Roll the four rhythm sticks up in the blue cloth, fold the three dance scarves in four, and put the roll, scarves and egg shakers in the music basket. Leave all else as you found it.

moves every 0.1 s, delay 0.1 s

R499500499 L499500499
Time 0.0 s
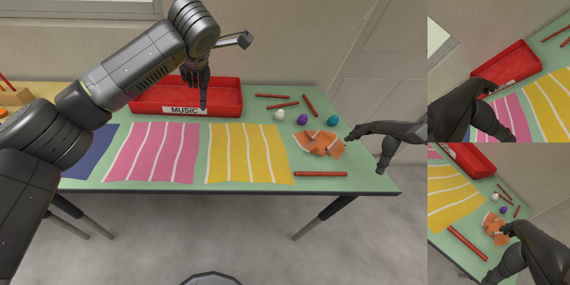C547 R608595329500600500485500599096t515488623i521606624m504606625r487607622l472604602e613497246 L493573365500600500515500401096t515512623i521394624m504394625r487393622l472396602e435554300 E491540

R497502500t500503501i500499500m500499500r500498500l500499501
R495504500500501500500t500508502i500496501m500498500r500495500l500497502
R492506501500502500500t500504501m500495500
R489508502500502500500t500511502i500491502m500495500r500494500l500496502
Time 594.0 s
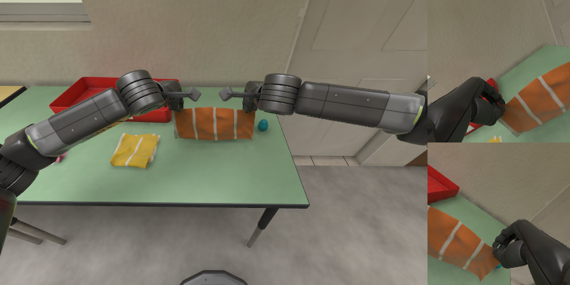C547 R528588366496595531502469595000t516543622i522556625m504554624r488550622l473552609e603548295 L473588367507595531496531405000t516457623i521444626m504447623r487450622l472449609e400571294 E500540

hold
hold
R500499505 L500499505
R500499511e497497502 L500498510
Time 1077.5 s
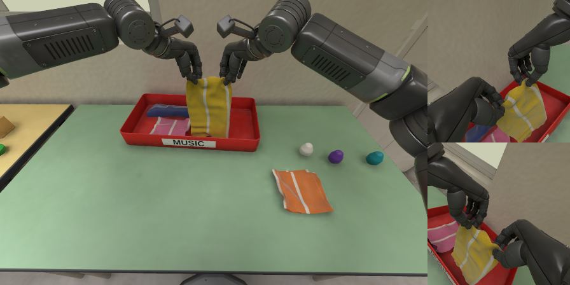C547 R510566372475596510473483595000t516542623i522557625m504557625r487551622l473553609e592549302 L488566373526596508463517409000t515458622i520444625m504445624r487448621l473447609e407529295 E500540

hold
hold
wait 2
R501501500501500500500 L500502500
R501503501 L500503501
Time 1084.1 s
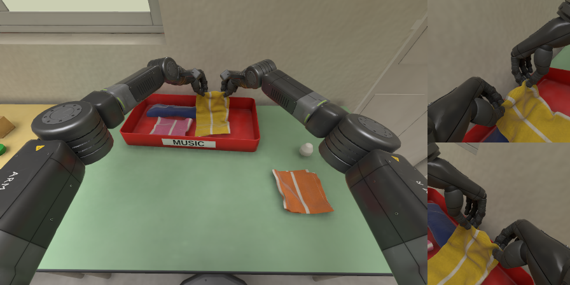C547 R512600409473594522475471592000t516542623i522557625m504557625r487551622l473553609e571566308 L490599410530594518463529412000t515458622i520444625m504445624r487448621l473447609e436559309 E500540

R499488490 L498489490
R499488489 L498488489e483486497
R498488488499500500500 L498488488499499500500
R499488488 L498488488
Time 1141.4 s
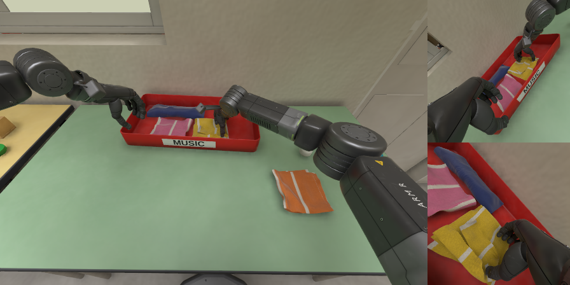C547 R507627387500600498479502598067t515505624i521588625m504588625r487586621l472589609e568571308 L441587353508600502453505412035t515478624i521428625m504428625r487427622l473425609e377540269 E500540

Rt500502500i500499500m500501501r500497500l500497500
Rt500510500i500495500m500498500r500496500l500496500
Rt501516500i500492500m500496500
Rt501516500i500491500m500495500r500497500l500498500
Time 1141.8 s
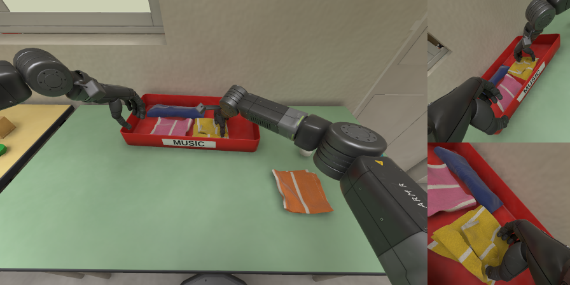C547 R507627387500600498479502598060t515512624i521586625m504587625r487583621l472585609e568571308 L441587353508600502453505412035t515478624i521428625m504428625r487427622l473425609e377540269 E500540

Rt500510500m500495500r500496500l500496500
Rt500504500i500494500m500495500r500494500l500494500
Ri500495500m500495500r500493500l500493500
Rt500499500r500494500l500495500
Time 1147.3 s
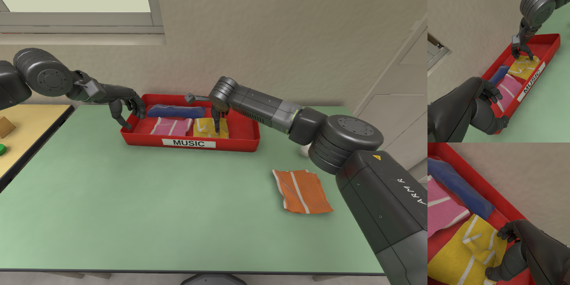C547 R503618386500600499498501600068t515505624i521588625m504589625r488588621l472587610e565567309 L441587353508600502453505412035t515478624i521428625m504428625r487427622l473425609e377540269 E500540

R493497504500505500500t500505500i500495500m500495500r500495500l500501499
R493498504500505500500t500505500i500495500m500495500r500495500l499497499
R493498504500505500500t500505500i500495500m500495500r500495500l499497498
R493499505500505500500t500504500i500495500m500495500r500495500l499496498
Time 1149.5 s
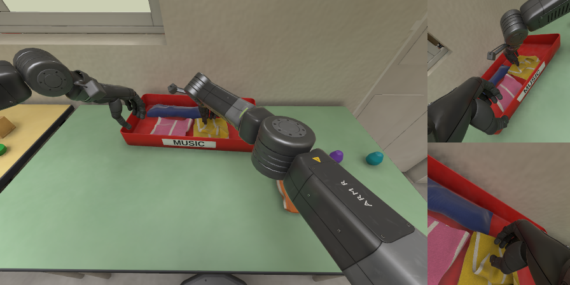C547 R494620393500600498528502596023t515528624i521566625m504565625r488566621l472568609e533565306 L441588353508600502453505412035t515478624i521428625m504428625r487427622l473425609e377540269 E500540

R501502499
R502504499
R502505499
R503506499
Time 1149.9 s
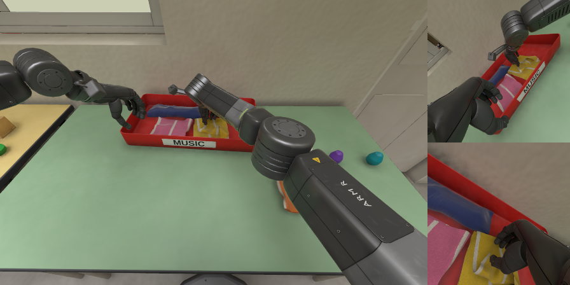C547 R494621393500600498528502596023t515528624i521566625m504565625r488566621l472568609e533566305 L441588353508600502453505412035t515478624i521428625m504428625r487427622l473425609e377540269 E500540

R502506499
R502506499499499500500
R502506498
R502505498
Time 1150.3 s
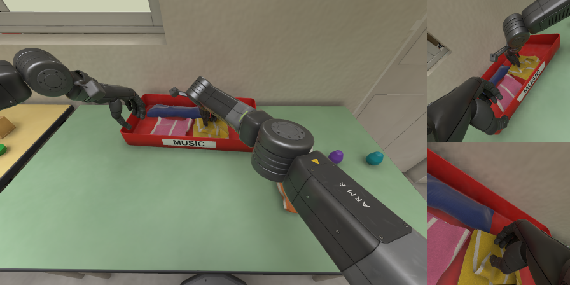C547 R495624393500600497527503596023t515528624i521566625m504565625r488566621l472568609e533567305 L441588353508600502453505412035t515478624i521428625m504428625r487427622l473425609e377540269 E500540

R502504499
hold
hold
hold
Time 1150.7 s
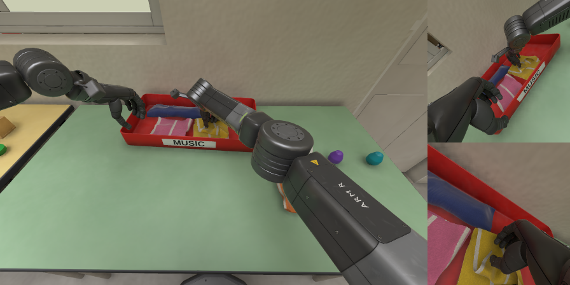C547 R495625393500600497527503596023t515528624i521566625m504565625r488566621l472568609e533568305 L441587353508600502453505412035t515478624i521428625m504428625r487427622l473425609e377540269 E500540

R501501499
R501502499501501501500
R501503498
R501503498
R501502499
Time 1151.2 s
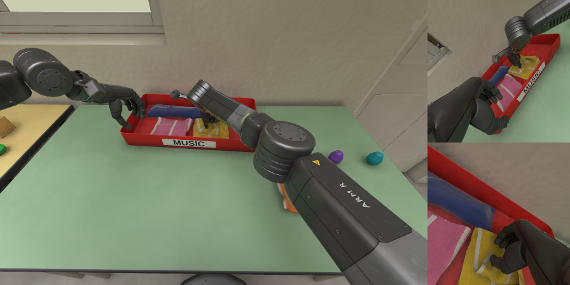C547 R495626393499600498528502596023t515528624i521566625m504565625r488566621l472568609e535568305 L441587353508600502453505412035t515478624i521428625m504428625r487427622l473425609e377540269 E500540

hold
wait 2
R500501499
R500502499
R501503499
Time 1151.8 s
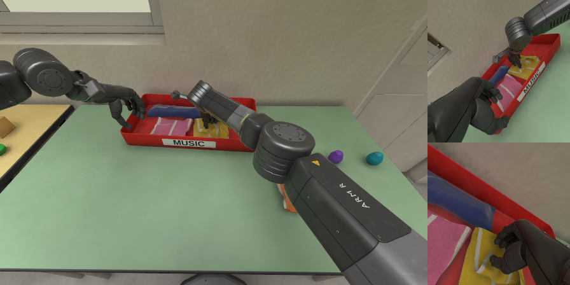C547 R495626393499600498528502596023t515528624i521566625m504565625r488566621l472568609e534569305 L441587353508600502453505412035t515478624i521428625m504428625r487427622l473425609e377540269 E500540

R502503499
R501503499
R501503499m500501500
hold
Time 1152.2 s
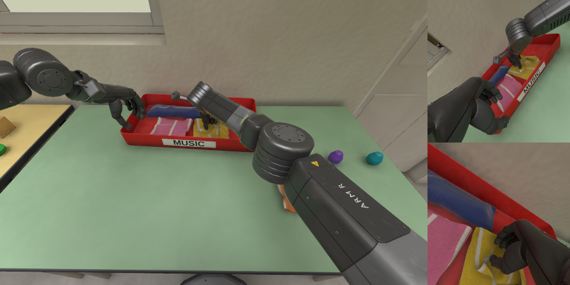C547 R495627393499600498528502596023t515528624i521566625m504565625r488566621l472568609e534569305 L441587353508600502453505412035t515478624i521428625m504428625r487427622l473425609e377540269 E500540

hold
hold
R501503498t500497500i500503500m500504500r500502500l500503500
R501503497
R501503496t500494500i500506500m500507500r500505500l500505500
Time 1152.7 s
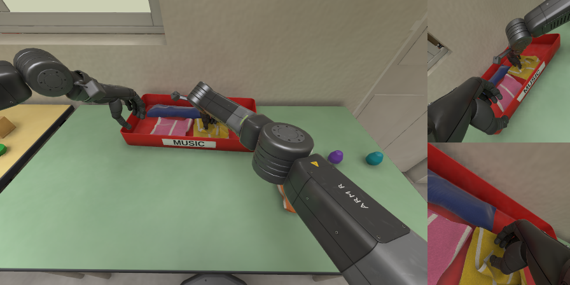C547 R495627393499600498528502596024t515527624i521567625m504567625r488567621l472570609e534569305 L441588353508600502453505412035t515478624i521428625m504428625r487427622l473425609e377540269 E500540

R500503496501500500500t499494500
R500504496t500491500i501508501m501508501r500505500l500504500
R500503495t500492500
R500503495t500490500i501509500m501508500r500505500l500505500
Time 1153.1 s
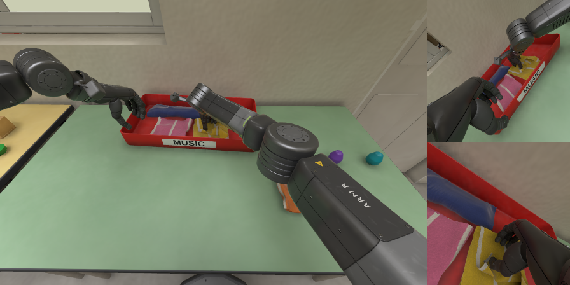C547 R494627392499600499528501596038t515521624i521573625m504574625r488573622l472575609e537570306 L441587353508600502453505412035t515478624i521428625m504428625r487427622l473425609e377540269 E500540

R500504496500500500500t500492500m500506500r500503500
R500504496t500491500i500509500m500507500r500505500l500505500
R501503496
R501503495500500500500t500491500i499508500m500507500r500505500l500504500
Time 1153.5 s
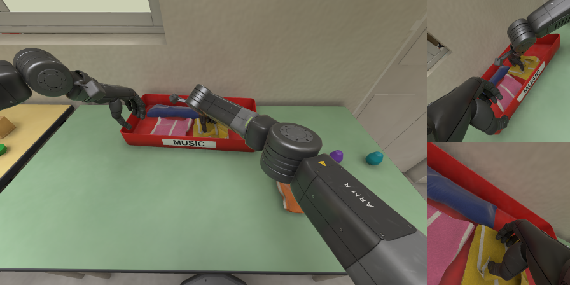C547 R494627391499600500528501596053t515513624i521581625m505581625r488578622l472580609e539570307 L441587353508600502453505412035t515478624i521428625m504428625r487427622l473425609e377540269 E500540

R501504496m499506501
R500504495501500499500t500492500i499508499m499507500r500505500l501504500
R500504495i500505500m499506501r500503500l500504500
R500504495t501490500i500506499m500507500r500505500l501502500
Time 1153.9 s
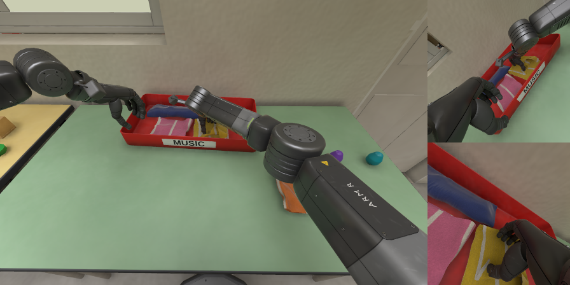C547 R494627390500600501528499596061t514510624i521587625m504586625r488582622l472584609e541571307 L441587353508600502453505412035t515478624i521428625m504428625r487427622l473425609e377540269 E500540

R500504495i500504500m500502500r500503500l500502500
Rt501491500m500501500l500502500
Ri501502500m500499500
Rt500503500i501496500r500497500l500498500
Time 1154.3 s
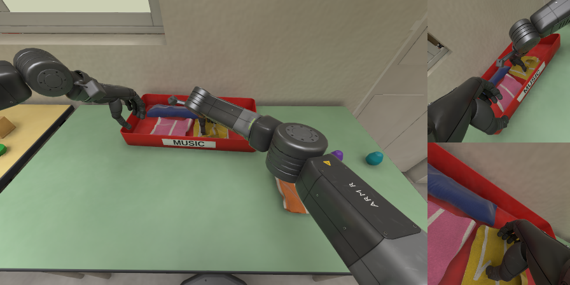C547 R494627389500600501528499596068t515506624i520589625m504589625r488586622l472588609e542571307 L441588353508600502453505412035t515478624i521428625m504428625r487427622l473425609e377540269 E500540

Rt500510500i500493500m500498500
Rt501516499i500490500m500496500r500497500
R501504498501500500500i500492500m500496500r500497500l500498500
R501504499t501510500m500496500r500496500l500496500
Rt501504500i500497500m500496500r500494500l500495500
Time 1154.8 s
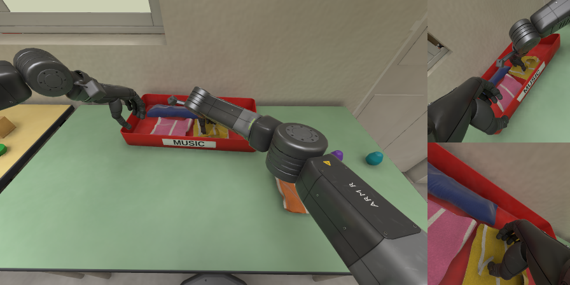C547 R493627388500600501528499596052t515516624i521580625m504586625r488582622l472584609e542571307 L441587353508600502453505412035t515478624i521428625m504428625r487427622l473425609e377540269 E500540

Rt500502500m500496500r500495500l500495500
Rr500496500l500496500
Rt500501500r500497500
hold
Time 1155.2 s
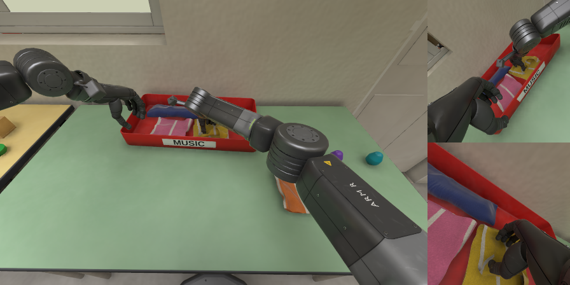C547 R493627388499600501528499596047t515518624i521577625m504582625r488576622l472577609e542571307 L441587353508600502453505412035t515478624i521428625m504428625r487427622l473425609e377540269 E500540

Rl500499500
R501500499500500500500t500500501
hold
Rm500499500r500499500l500499500
R501498499 L501500499
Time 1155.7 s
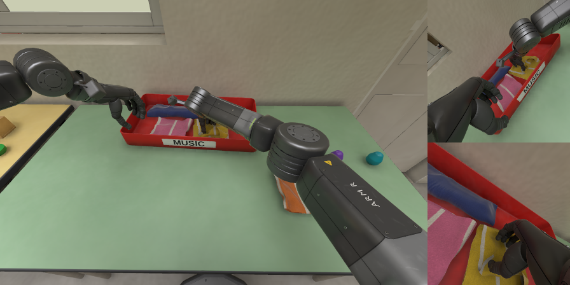C547 R493626388499600501528499596047t515517625i521577625m504581625r488575622l472577609e542571307 L441588353508600502453505412035t515478624i521428625m504428625r487427622l473425609e377540269 E500540

R501496499
R501493499500500500500t500498499i500502500m500501500r500503500l500503500
R501492499498500500500t500497499m500499500r500505500l500505500
R501492500497500501500t500496500i500503501r500506500l500506500
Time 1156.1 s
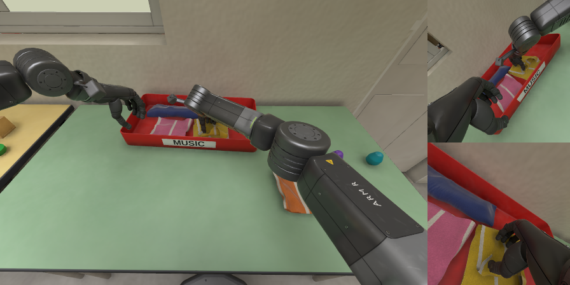C547 R493624388500600500528500596048t515516624i521578625m504581625r488576622l472578609e543569307 L441587353508600502453505412035t515478624i521428625m504428625r487427622l473425609e377540269 E500540

R501493500496500501500t500501500i500498500m500496500r500501500l500501500
R501494500497500501500t500504500i500498500m500500501
R501497500498500501500t500501500i500499500m500500501r500499500l500499500
Rt500505500i500496500m500495500r500495500l500496500
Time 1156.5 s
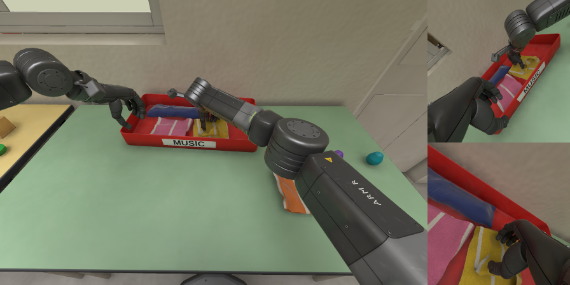C547 R493622388498600496528504596046t515517624i521577625m504579626r488578622l472580609e541568307 L441588353508600502453505412035t515478624i521428625m504428625r487427622l473425609e377540269 E500540

R501502499499500500500r500495500l500496500
R500503499i500495500m500494499l500496500
R500505499i500499500m500499500l500497500
R501506499t500499500m500499500l501500500
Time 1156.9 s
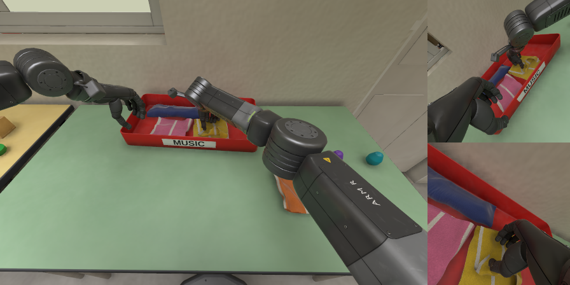C547 R493623388498600494528506596038t515521624i521573625m504573625r488573622l472576609e540568307 L441588353508600502453505412035t515478624i521428625m504428625r487427622l473425609e377540269 E500540

R501507499t500501500i500499500l501499500
R501506499t501507499i500496500m500498500
R500505499t501500500i500501500m500499500l500499500
Rt500499500i501500500r500498500l500498500
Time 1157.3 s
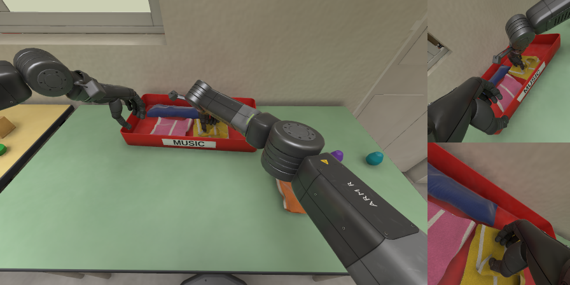C547 R493625388498600494528506596033t515524624i521571625m504572625r488573622l473575609e539569307 L441588353508600502453505412035t515478624i521428625m504428625r487427622l473425609e377540269 E500540

R501501499t499497501i500501500r500499500l499500500
Ri500499500
Rr500501500l500501500
hold
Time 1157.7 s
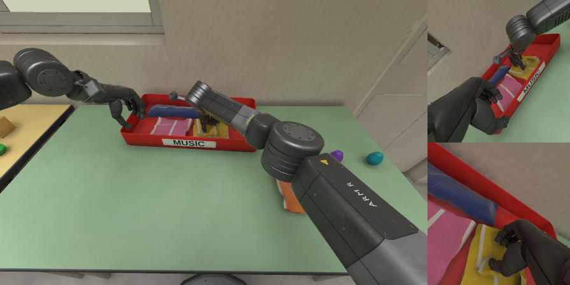C547 R494626388498600495528506596036t515521625i521572625m504572625r488573622l472575609e539569307 L441588353508600502453505412035t515478624i521428625m504428625r487427622l473425609e377540269 E500540

hold
R501500500
R501499501501500500500
R501499502
R501499502501500500500
R501500502501500500500
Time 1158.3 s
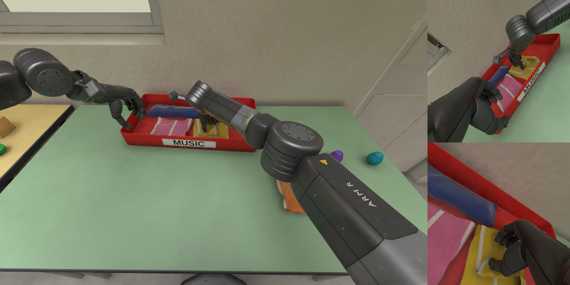C547 R494625389498600495528505596036t515521625i521572625m504572625r488573622l472575609e539569307 L441588353508600502453505412035t515478624i521428625m504428625r487427622l473425609e377540269 E500540

hold
R501502500
R501503499
R501504499
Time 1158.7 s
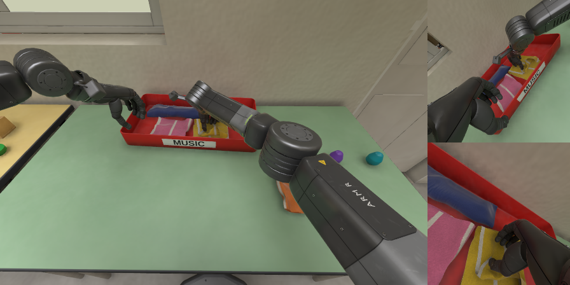C547 R494626390499600496528504596036t515521625i521572625m504572625r488573622l472575609e538569306 L441588353508600502453505412035t515478624i521428625m504428625r487427622l473425609e377540269 E500540

R501503499
hold
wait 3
R500502499
hold
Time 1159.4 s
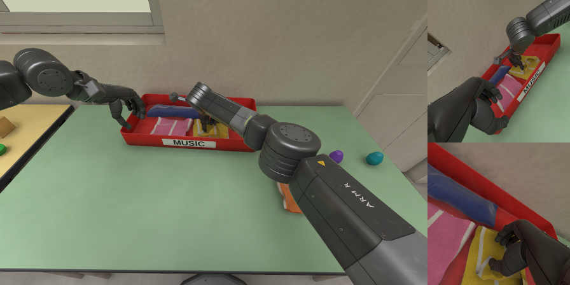C547 R494627390499600496528504596036t515521625i521572625m504572625r488573622l472575609e538570306 L441588353508600502453505412035t515478624i521428625m504428625r487427622l473425609e377540269 E500540

R501502499
R501503499
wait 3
Ri500501501
R501503498
hold
hold
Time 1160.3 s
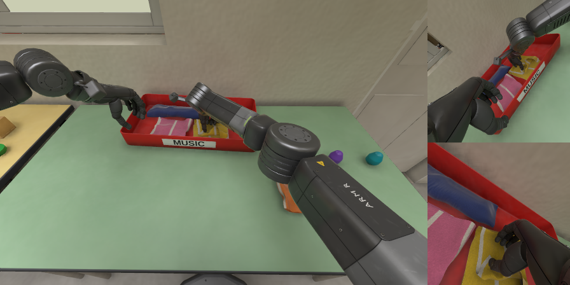C547 R494627390499600497528503596035t515521625i521572626m504572625r488573622l472575609e538570306 L441588353508600502453505412035t515478624i521428625m504428625r487427622l473425609e377540269 E500540

Ri500501500
R501504498500500500500t500498500i500504500m500503500r500502500l500502500
R500503497t500500499i500502500m500501500r500501500l500500499
R500503496t500496500i500507500m500505500r500504500l500504500
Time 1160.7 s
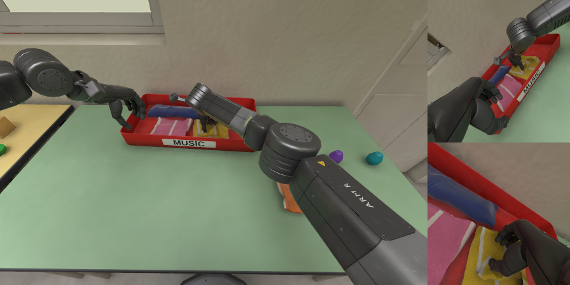C547 R493627390499600497528503596037t515521625i521572625m504573625r488573622l472576609e538570306 L441588353508600502453505412035t515478624i521428625m504428625r487427622l473425609e377540269 E500540

R500503496t500499499i500504500m500502500r500501500l500501500
R500503495t500494500i501509500m500507500r500505500l500506500
R500503495500500500500t500499500i501505500m500503500r500501500l500501500
R500503496t500494500i501510500m500508500r500506500l500506500
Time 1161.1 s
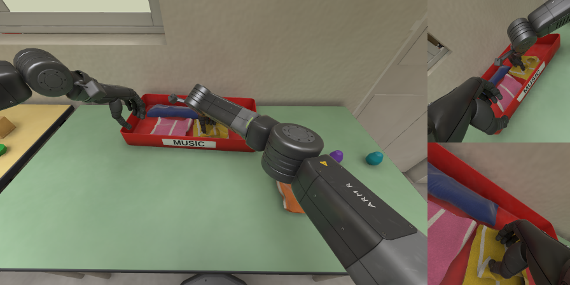C547 R493627389499600498528503596045t515518624i521578625m504577625r488577622l472579609e540570307 L441588353508600502453505412035t515478624i521428625m504428625r487427622l473425609e377540269 E500540

R500503496i500508500m500507500
Rt501495500m500507500
Rt501496500i500505500m500505501
Ri500503500m500503501
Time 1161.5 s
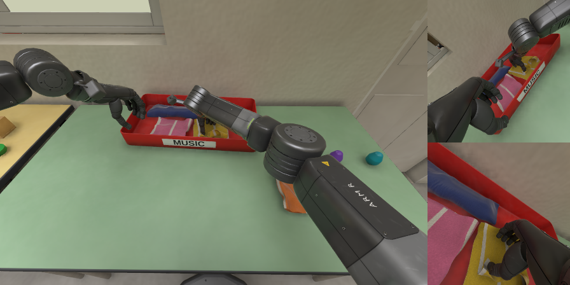C547 R493627388499600498528502596056t515513624i521585625m504584625r488582622l472584609e541571307 L441588353508600502453505412035t515478624i521428625m504428625r487427622l473425609e377540269 E500540

Rt500498500i500502500m500502501
Rt500503500i500501500r500497500l500497500
Rt500508500i500497500m500500501
R502503499500500500500t500507500r500498500l500498500
R501503497t500501500m500499500r500501500l500502500
R501503496t500492500i500502500m500503500r500507500l501504500
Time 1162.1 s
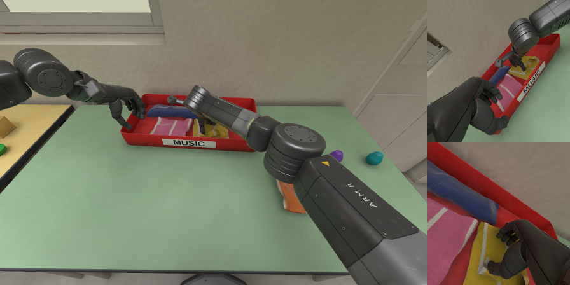C547 R493627388499600498527502596051t515517624i521584625m504583625r488579622l472581609e541571307 L441588353508600502453505412035t515478624i521428625m504428625r487427622l473425609e377540269 E500540

R501503496t500495500i500498500m500499500r500503500
R500503496t500489500i500504500m500503500r500506500l500506500
R500503495t500493500i500500501m500501500r500501500l500503500
R500503495t500489500i500506500m500505501r500505500l500502500
